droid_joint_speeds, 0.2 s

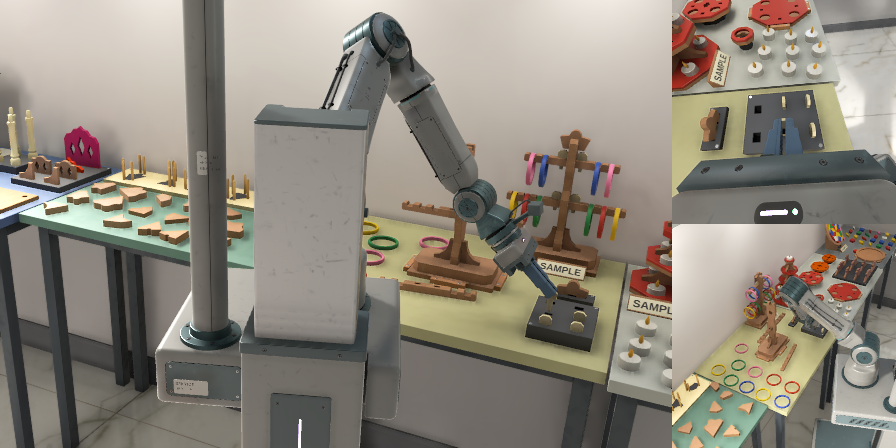R joints 6 52 -44 126 -96 12 -9, 297 -423 80, -24 -69 -69, -95 33 0, 4. Torso joints 512. Base. Camera -1018 -86 692, 93 6 -36, 8 -100 4

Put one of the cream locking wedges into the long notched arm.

[-0.30, -0.47, 0.05, 0.20, 1.05, 0.34, -1.06, 1.00, 0.000, 0.000, 0.000, 0.00]
